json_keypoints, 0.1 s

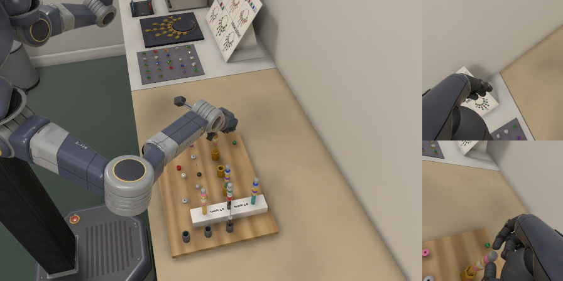R 574 -62 148, -8 13 -99, 73 69 3, 10, tips 17 29 106, 18 65 108, 6 43 74, -10 40 66, -21 39 59. L 505 338 417, 0 0 -100, -100 0 0, 96, tips 15 12 123, 21 -106 124, 4 -106 125, -13 -107 122, -28 -104 102. Base. Camera 390 -814 974, 14 65 -74, 97 -23 -1
{"right": {"points": [583.5, -77.7, 266.9, 563.0, -72.0, 147.8, 584.8, -51.4, 148.9], "thumb": [16.9, 29.0, 105.9], "index": [17.7, 64.9, 108.1], "middle": [6.1, 43.0, 74.2], "ring": [-9.6, 40.5, 66.1], "little": [-21.5, 39.4, 59.3]}, "left": {"points": [505.0, 338.3, 536.8, 446.8, 338.3, 416.9, 562.8, 338.3, 416.7], "thumb": [15.1, 12.0, 123.1], "index": [21.1, -105.7, 124.2], "middle": [4.0, -106.2, 125.3], "ring": [-12.5, -106.9, 121.5], "little": [-28.1, -104.4, 102.2]}, "base": [0.0, 0.0, 0.000]}

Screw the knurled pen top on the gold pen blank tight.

{"right": {"points": [587.2, -72.4, 267.1, 565.7, -73.0, 148.1, 580.5, -47.0, 149.1], "thumb": [16.9, 29.1, 105.9], "index": [17.7, 64.6, 108.1], "middle": [6.0, 43.2, 73.7], "ring": [-9.7, 40.4, 65.7], "little": [-21.3, 39.2, 58.8]}, "left": {"points": [505.2, 338.4, 536.8, 446.9, 338.4, 416.9, 562.9, 338.4, 416.6]}, "base": [0.1, 0.1, 0.000]}
